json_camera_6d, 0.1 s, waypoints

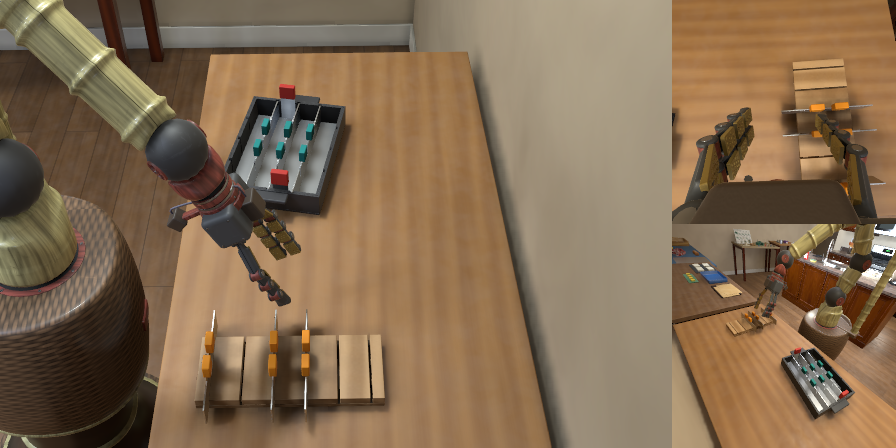R -83 73 1286, 46 62 63, -1 72 -69, 86. Camera 1121, -1 -70 -72
{"arm": {"position": [-0.083, 0.073, 1.286], "rotation": [0.886, -0.312, -0.342, -0.014, 0.721, -0.693], "gripper": 0.086}}

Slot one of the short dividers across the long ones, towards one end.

{"arm": {"position": [-0.073, 0.131, 1.244], "rotation": [0.888, -0.323, -0.326, 0.003, 0.715, -0.699], "gripper": 0.086}}
